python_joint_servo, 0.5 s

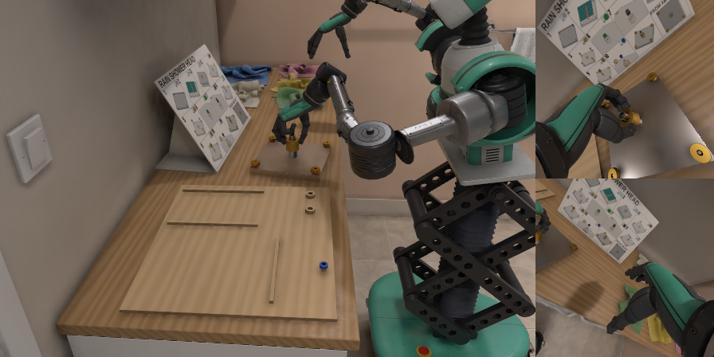R joints 75 99 -35 131 -88 80 -143, 399 -329 238, 0 0 -100, 100 0 0, 96, tips 15 -12 123, 21 106 124, 4 106 125, -13 107 122, -28 104 102. L joints 83 24 -75 109 43 -90 71, 505 -26 72, 0 0 -100, -99 12 0, 32, tips 16 -24 124, 23 -70 125, 6 -71 124, -10 -40 65, -21 -39 59. Torso joints 212. Base. Camera 446 1185 625, 10 -87 -49, -100 -10 -3
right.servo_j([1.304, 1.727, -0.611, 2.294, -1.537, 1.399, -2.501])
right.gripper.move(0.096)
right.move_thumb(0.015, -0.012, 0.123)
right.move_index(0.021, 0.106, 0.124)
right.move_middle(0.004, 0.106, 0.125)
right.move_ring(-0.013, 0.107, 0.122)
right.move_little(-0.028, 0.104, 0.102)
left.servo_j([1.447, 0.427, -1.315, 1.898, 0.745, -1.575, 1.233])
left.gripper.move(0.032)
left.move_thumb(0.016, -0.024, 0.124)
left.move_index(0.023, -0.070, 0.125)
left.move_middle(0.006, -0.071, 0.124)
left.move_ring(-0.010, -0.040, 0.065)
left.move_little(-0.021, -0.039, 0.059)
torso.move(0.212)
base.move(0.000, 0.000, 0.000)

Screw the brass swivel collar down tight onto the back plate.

right.servo_j([1.304, 1.723, -0.609, 2.293, -1.538, 1.402, -2.500])
left.servo_j([1.428, 0.560, -1.231, 1.728, 1.399, -1.137, -0.092])
left.gripper.move(0.015)
left.move_thumb(0.015, -0.045, 0.118)
left.move_index(0.023, -0.060, 0.123)
left.move_middle(0.005, -0.060, 0.121)
left.move_ring(-0.010, -0.040, 0.061)
left.move_little(-0.021, -0.039, 0.054)
